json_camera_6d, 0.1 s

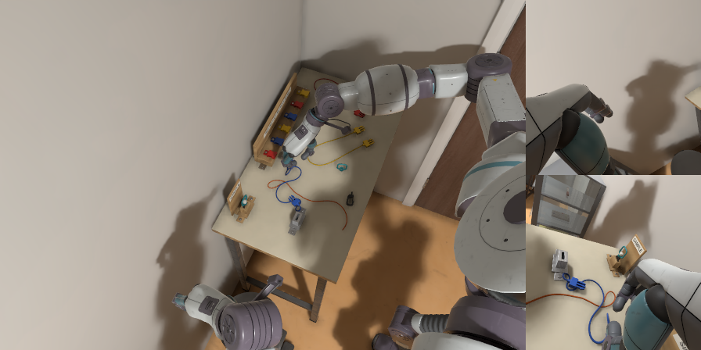R 118 -47 1486, 4 49 87, -86 46 -22, 8, tips 24 37 133, 26 77 136, 8 55 93. L -103 309 983, 5 50 87, 90 36 -26, 119, tips 21 14 152, 30 -130 154, 6 -130 154. Base. Camera 2130, -5 -50 -87
{"right": {"position": [0.118, -0.047, 1.486], "rotation": [0.505, 0.741, -0.441, -0.862, 0.456, -0.222], "gripper": 0.008, "thumb": [0.024, 0.037, 0.133], "index": [0.026, 0.077, 0.136], "middle": [0.008, 0.055, 0.093]}, "left": {"position": [-0.103, 0.309, 0.983], "rotation": [0.439, -0.790, 0.428, 0.897, 0.359, -0.258], "gripper": 0.119, "thumb": [0.021, 0.014, 0.152], "index": [0.030, -0.130, 0.154], "middle": [0.006, -0.130, 0.154]}, "base": [0.000, 0.000, 0.000]}

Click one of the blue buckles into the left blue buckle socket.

{"right": {"position": [0.117, -0.050, 1.527], "rotation": [0.693, 0.615, -0.376, -0.720, 0.619, -0.314], "gripper": 0.007, "thumb": [0.025, 0.037, 0.133], "index": [0.026, 0.077, 0.135], "middle": [0.008, 0.055, 0.094]}, "left": {"position": [-0.104, 0.309, 0.983], "rotation": [0.439, -0.790, 0.428, 0.897, 0.358, -0.258], "gripper": 0.119, "thumb": [0.021, 0.014, 0.152], "index": [0.030, -0.130, 0.154], "middle": [0.006, -0.130, 0.154]}, "base": [0.000, 0.000, 0.000]}
